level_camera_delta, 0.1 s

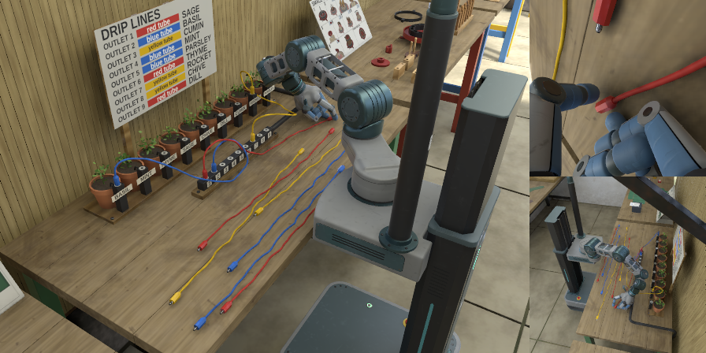R 224 911 1667, 66 75 8, -56 41 72, 17, tips 0 -41 158, -17 0 122, 0 -5 145, 23 0 94. Base. Camera 916, -1 58 82, 100 1 0

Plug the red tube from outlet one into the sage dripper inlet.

R500503500500500500497t500500500i494500490m500496497r501500505 B500500500
